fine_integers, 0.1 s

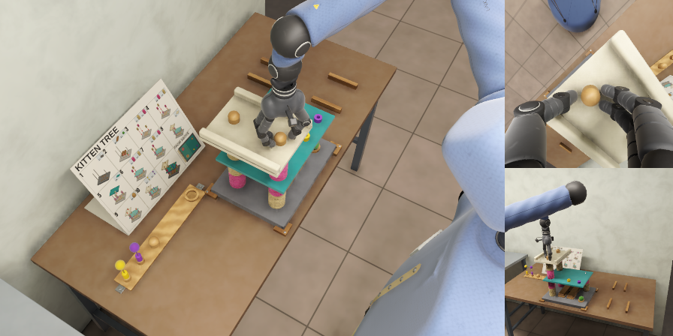R 630 -231 377, 0 0 -100, 60 80 0, 38, tips 0 -31 177, 15 30 178, -15 29 178. Base. Camera 112 474 1501, 37 -42 -83, -76 -65 -1
63034,-23064,37652,-9853,-29801,5,3793,0,-3093,17670,1517,2973,17817,-1517,2929,17772,0,0,0

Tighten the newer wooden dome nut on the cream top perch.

63190,-23099,37709,-3712,-31157,-1,3813,0,-3068,17664,1517,3025,17812,-1517,2887,17762,1,0,0
